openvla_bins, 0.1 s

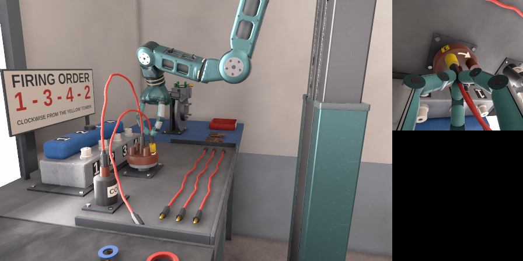R -144 4 894, -12 99 -6, -35 -10 -93, 6, tips 0 -12 151, 9 5 150, -10 6 150. Base. Camera 1130, 2 -98 -22

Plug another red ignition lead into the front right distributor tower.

128 130 129 128 128 128 17 128 125 130 131 130 132 125 130 132 128 128 128
